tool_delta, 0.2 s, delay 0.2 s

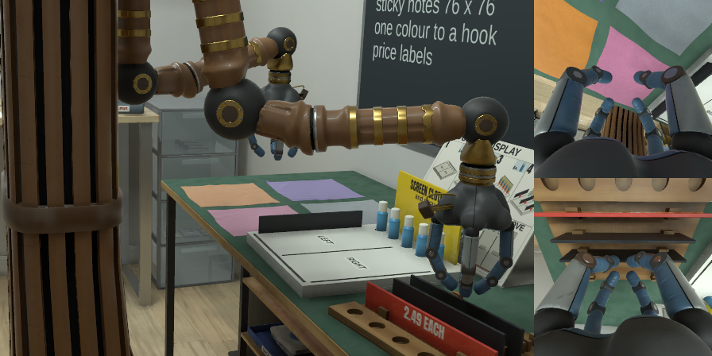R 365 451 1205, 0 100 0, 26 -1 97, 26, tips 0 -22 179, 23 0 178, 0 23 179, -23 0 179. L 40 370 1925, 0 100 0, 100 0 9, 60, tips 0 40 179, 40 0 179, 0 -40 179, -40 0 179. Base. Camera 548, 1 23 97, 100 -4 0

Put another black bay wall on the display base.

R500501504500500500501i500500500m500501500r499500500 L500500500500500500501i500500500m500500500r500500500 B500500500
